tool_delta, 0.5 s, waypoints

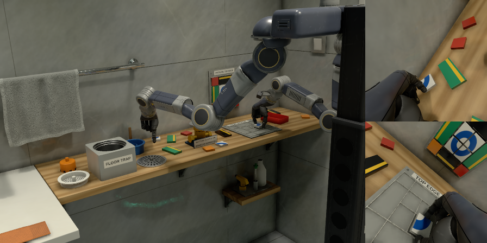R 343 550 1754, 0 100 0, -55 0 84, 21, tips 15 22 124, 15 71 125, 6 45 63, -10 43 56, -22 42 51. L -149 540 1597, 0 100 0, 7 0 -100, 40, tips 15 -9 125, 15 -85 125, 6 -44 74, -10 -40 66, -22 -39 60. Base. Camera 1400, -1 29 96, 100 5 0

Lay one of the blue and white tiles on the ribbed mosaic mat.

R500500508500500499485t500511499i502490498m500500500r500500500l500500500 L500491497500495500499t500500500i500500500m500500500r500500500l501500500 B500500500
